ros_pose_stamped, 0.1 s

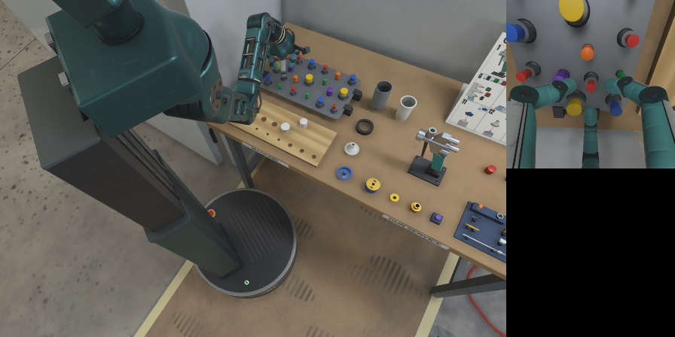R 454 305 72, 1 0 -100, -100 -1 -1, 41, tips 0 -30 152, 25 14 152, -24 14 152. Base. Camera 44 -425 981, 11 43 -90, 86 -49 -13
pose: {position: {x: 0.4539, y: 0.3054, z: 0.0722}, orientation: {x: -0.712, y: 0.702, z: -0.001, w: 0.004}}
gripper: {position: 0.0414}
thumb: {thumb_x: 0.0000, thumb_y: -0.0297, thumb_z: 0.1523}
index: {index_x: 0.0251, index_y: 0.0145, index_z: 0.1524}
middle: {middle_x: -0.0245, middle_y: 0.0141, middle_z: 0.1523}
base: {forward: 0.0000, left: 0.0000, turn_left: 0.000}

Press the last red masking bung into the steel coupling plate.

pose: {position: {x: 0.4605, y: 0.2985, z: 0.1151}, orientation: {x: -0.709, y: 0.705, z: -0.003, w: 0.000}}
gripper: {position: 0.0500}
thumb: {thumb_x: 0.0000, thumb_y: -0.0337, thumb_z: 0.1524}
index: {index_x: 0.0289, index_y: 0.0167, index_z: 0.1525}
middle: {middle_x: -0.0288, middle_y: 0.0161, middle_z: 0.1526}
base: {forward: -0.0001, left: 0.0000, turn_left: 0.000}
